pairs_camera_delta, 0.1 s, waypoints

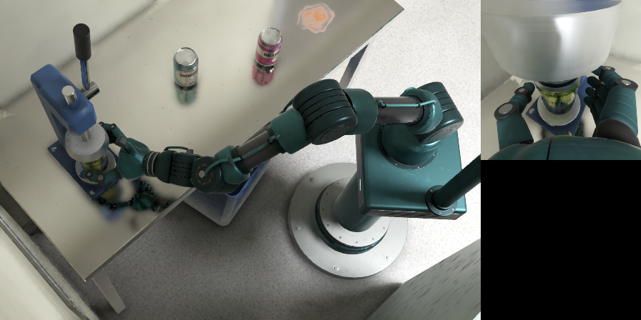R -350 -14 1492, -93 -15 34, 28 -88 38, 90, tips 0 -56 145, 35 53 147, 12 52 147, -12 53 147, -35 53 147. Camera 2373, 8 -37 -92

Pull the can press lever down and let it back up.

position x=+1 y=+0 z=-1 thumb thumb_x=+0 thumb_y=+0 thumb_z=+0 index index_x=+0 index_y=+0 index_z=+0 middle middle_x=+0 middle_y=+0 middle_z=+0 ring ring_x=+0 ring_y=+0 ring_z=+0 little little_x=+0 little_y=+0 little_z=+0
